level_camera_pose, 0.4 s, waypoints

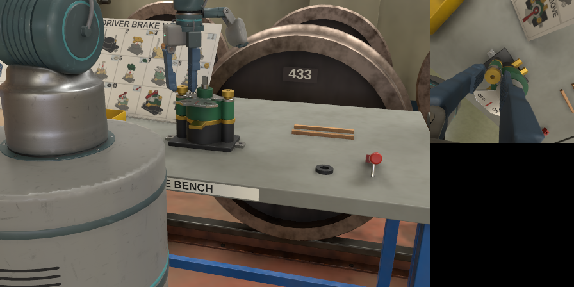R -61 261 1155, 0 100 0, 93 0 36, 34. Camera 1251, 0 33 94, 100 -1 0
R485565539500600500593500536034

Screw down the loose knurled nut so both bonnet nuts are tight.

R482565542500600500523500597034
